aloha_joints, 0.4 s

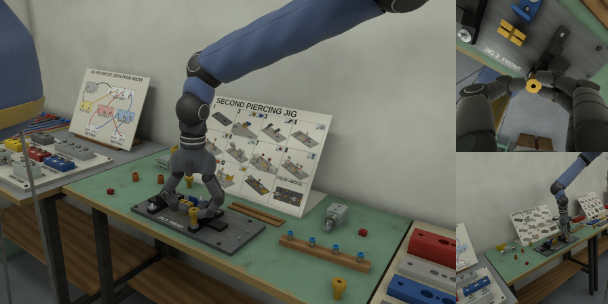R joints 77 57 -117 128 -63 -28 -123, 461 -305 58, -1 0 -100, 16 -99 0, 17, tips 0 -21 157, 15 15 160, -15 21 160. Torso joints 883. Base. Camera -317 -604 521, 91 25 -34, 27 -96 2
[1.350, 0.990, -2.038, 2.226, -1.102, -0.481, -2.149, 0.11, 0.000, -0.021, 0.157, 0.015, 0.015, 0.160, -0.015, 0.021, 0.160, 0.883, 0.000, 0.000, 0.000]

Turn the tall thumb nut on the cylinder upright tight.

[1.325, 0.997, -2.001, 2.228, -1.124, -0.484, -1.429, 0.00, 0.000, -0.015, 0.155, 0.015, 0.008, 0.157, -0.015, 0.013, 0.157, 0.883, 0.000, 0.000, 0.000]
